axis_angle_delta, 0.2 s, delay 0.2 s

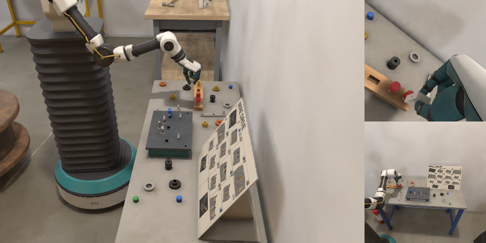R 585 -331 942, 0 0 -100, 99 -12 0, 1, tips 15 34 124, 16 56 125, 7 44 65, -9 41 57, -21 40 52. Base. Camera 426 -1743 1696, 6 82 -57, 100 -8 0

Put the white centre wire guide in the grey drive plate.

position: -5.2 -10.0 0.3; rotation: 0.59 0.80 0.05 0.2; gripper: 0.0; thumb: 0.1 1.1 -0.3; index: 0.2 -1.2 -0.4; middle: 0.0 0.1 -0.2; ring: -0.1 0.1 -0.1; little: 0.0 0.2 -0.2
base: 0.0 0.0 0.0
